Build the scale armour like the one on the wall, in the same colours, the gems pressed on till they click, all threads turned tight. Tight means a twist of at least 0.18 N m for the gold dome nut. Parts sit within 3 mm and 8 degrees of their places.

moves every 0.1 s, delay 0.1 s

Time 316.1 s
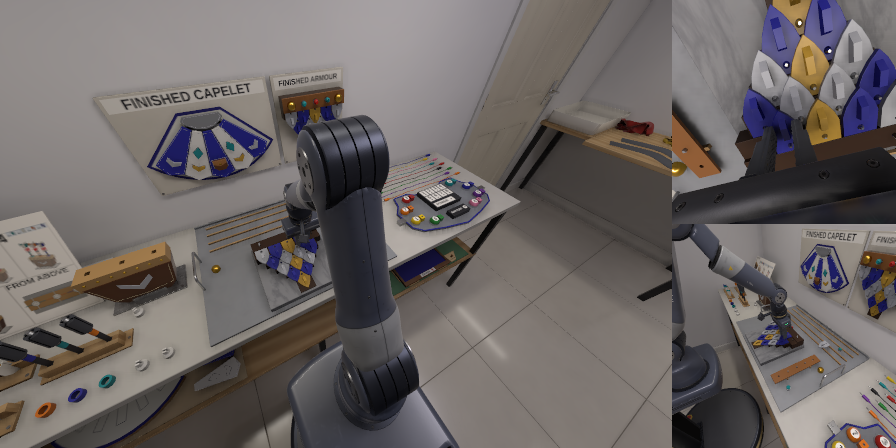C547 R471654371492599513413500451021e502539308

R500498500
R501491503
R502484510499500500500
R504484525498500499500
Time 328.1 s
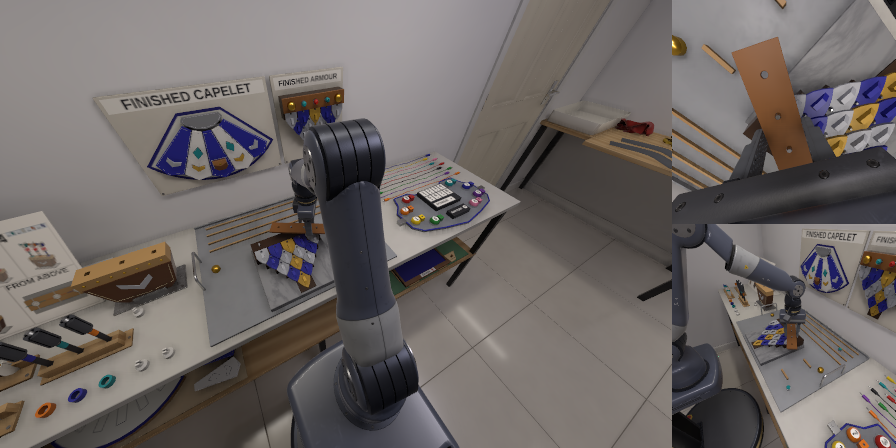C547 R476647380501600500502500400045e503542315

R472501500500477500500
R472502500500478500500
R474503499500480501500
R478504500500482501500
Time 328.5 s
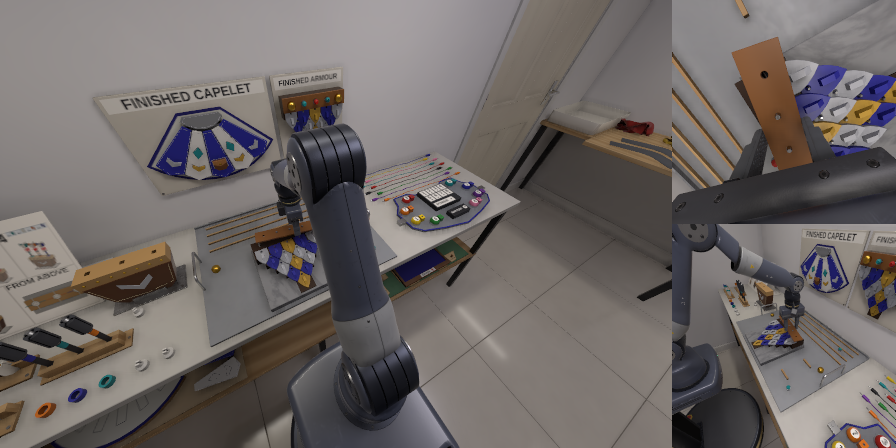C547 R463648380501600500536500407045e497545316

R488501500500489500500
R497500499
R501499499500500501500
hold
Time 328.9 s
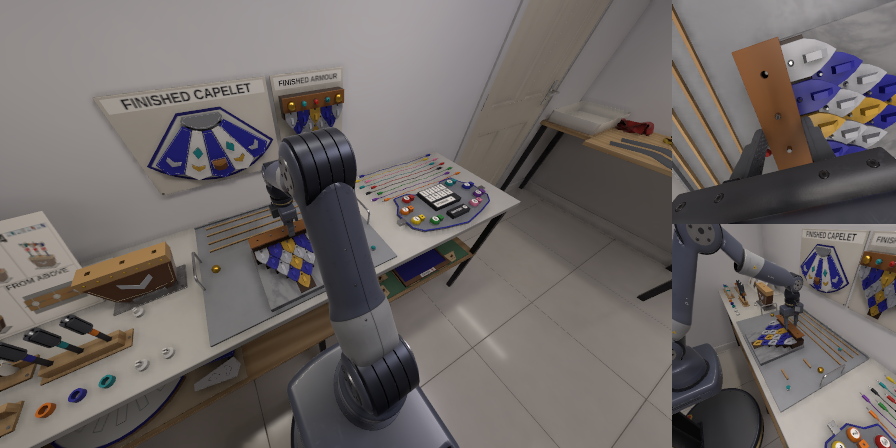C547 R458649380501600500549500413045e494547317

R501499500
hold
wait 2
R502499499
hold
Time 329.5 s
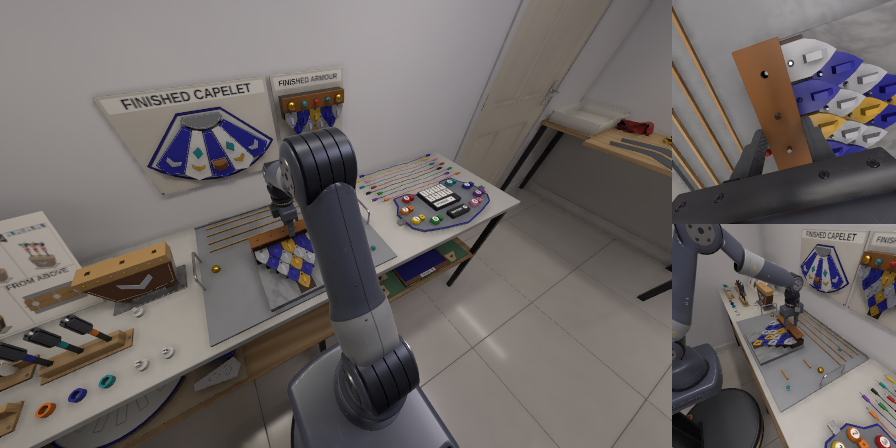C547 R459649380500600500548500412045e494547318

R501499500
hold
hold
R501501499
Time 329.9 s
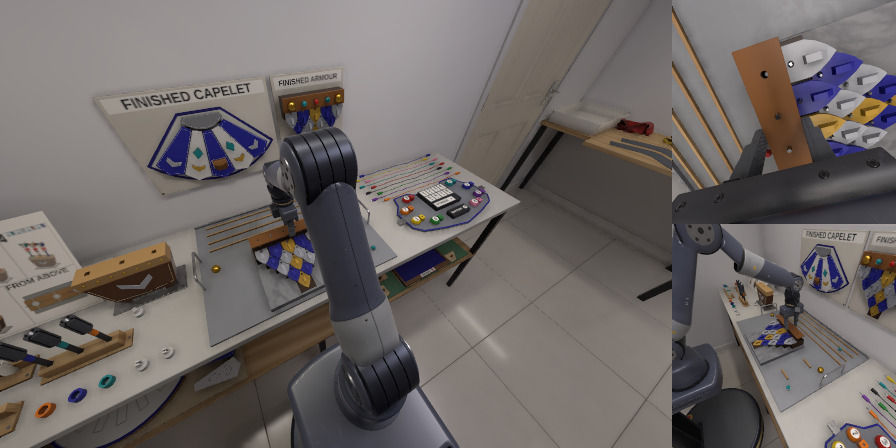C547 R459649380500600500548500412045e494547317

R500504499501500500500
R500505499
R501504499
R501505499
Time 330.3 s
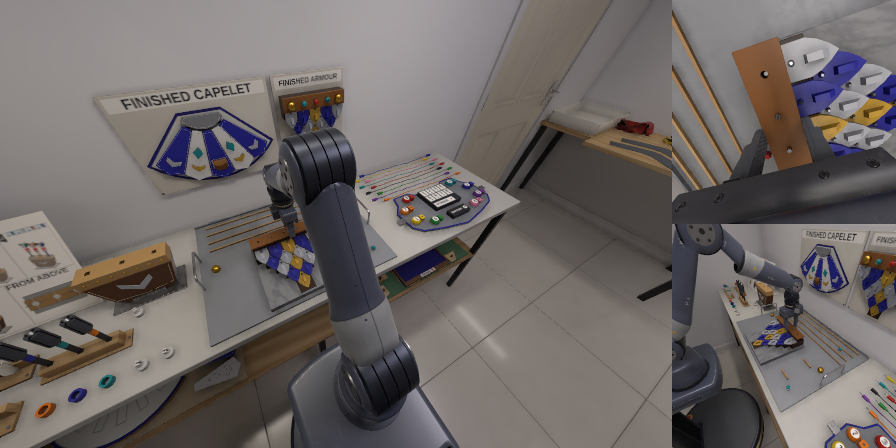C547 R459651380500600501548501412045e494547318

R501506499
R501506499
R501505499
R501503500
